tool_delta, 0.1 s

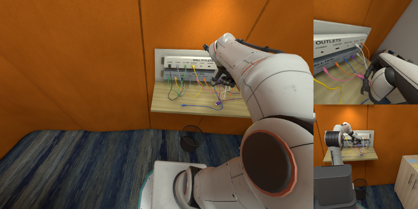R 371 400 521, -2 99 17, 96 -3 28, 0, tips 24 57 155, 27 77 156, 9 62 98, -14 58 87, -31 57 79. Base. Camera 1418, 0 74 67, 100 0 0

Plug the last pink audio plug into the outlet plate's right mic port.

R512512487496501517500t501503498i501497498m500500500r500500500l501500501 B500500500
